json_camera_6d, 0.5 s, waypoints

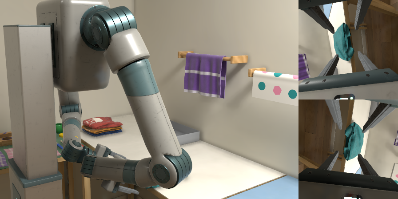R -38 330 1347, 63 37 68, 42 -90 10, 80. L -100 310 1435, 79 41 45, -41 90 -10, 80. Base. Camera 631, 1 -98 -20
{"right": {"position": [-0.038, 0.330, 1.347], "rotation": [-0.651, -0.225, 0.725, 0.419, -0.903, 0.096], "gripper": 0.080}, "left": {"position": [-0.100, 0.310, 1.435], "rotation": [0.447, 0.108, -0.888, -0.414, 0.905, -0.099], "gripper": 0.080}, "base": [0.000, 0.000, 0.000]}

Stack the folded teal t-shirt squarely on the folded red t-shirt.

{"right": {"position": [-0.020, 0.347, 1.363], "rotation": [-0.651, -0.226, 0.725, 0.421, -0.902, 0.097], "gripper": 0.080}, "left": {"position": [-0.082, 0.328, 1.451], "rotation": [0.444, 0.111, -0.889, -0.415, 0.905, -0.095], "gripper": 0.080}, "base": [0.000, 0.000, 0.001]}
